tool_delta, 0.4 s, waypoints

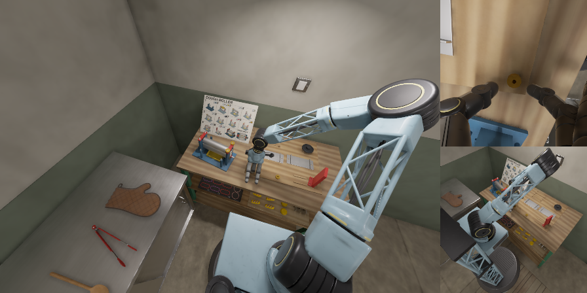R 226 850 507, 0 100 0, -19 0 -98, 46, tips 0 -37 176, 30 120 161, 0 32 178, -30 125 157. Base. Head 17 52. Camera 1775, 1 79 62, 100 -1 0

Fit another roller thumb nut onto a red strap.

R498502518500500500498t500502500i500504496m500501500r500499500 B500500500 E499500
